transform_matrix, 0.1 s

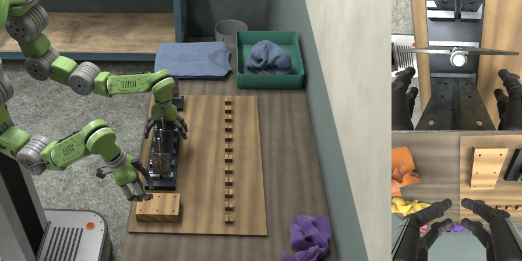R 537 -342 229, 43 0 -90, 0 100 0, 14, tips 18 -15 146, 18 15 147, -18 15 147, -18 -15 146. L 555 73 89, 0 7 -100, 100 0 0, 126, tips 19 74 146, 18 -74 147, -18 -74 147, -18 74 147. Base. Camera 751 -1300 1369, -4 73 -68, 100 5 -2
right matrix: -0.904 -0.001 0.427 0.537 0.000 1.000 0.003 -0.342 -0.427 0.002 -0.904 0.229; gripper: 0.014; thumb: 0.018 -0.015 0.146; index: 0.018 0.015 0.147; middle: -0.018 0.015 0.147; ring: -0.018 -0.015 0.146
left matrix: -0.003 1.000 0.003 0.555 0.998 0.003 0.067 0.073 0.067 0.004 -0.998 0.089; gripper: 0.126; thumb: 0.019 0.074 0.146; index: 0.018 -0.074 0.147; middle: -0.018 -0.074 0.147; ring: -0.018 0.074 0.147
base: 0.000 0.000 0.000

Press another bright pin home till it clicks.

right matrix: -0.905 -0.002 0.425 0.539 0.000 1.000 0.003 -0.343 -0.425 0.002 -0.905 0.228; index: 0.018 0.016 0.147; middle: -0.018 0.014 0.146; ring: -0.018 -0.016 0.146
left matrix: -0.003 1.000 -0.002 0.555 0.998 0.003 0.070 0.076 0.070 -0.002 -0.998 0.061; index: 0.018 -0.074 0.146; middle: -0.018 -0.074 0.146; ring: -0.018 0.074 0.146
